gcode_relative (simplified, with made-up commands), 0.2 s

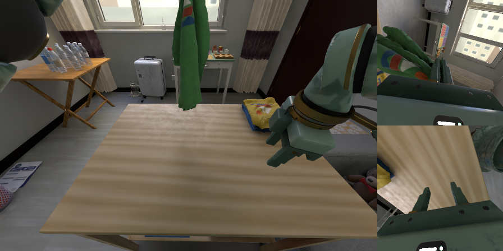R 422 -204 174, 15 0 -99, -93 33 -14, 51. L 742 24 515, 92 1 -39, 39 0 92, 4. Base. Head 0 41. Camera 235 -1 421, 75 0 -66, 0 -100 0

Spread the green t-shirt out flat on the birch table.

T2 G91 G1 X-9.9 Y-0.8 Z-34.3 A-0.4 B2.2 C0.3 S0.0
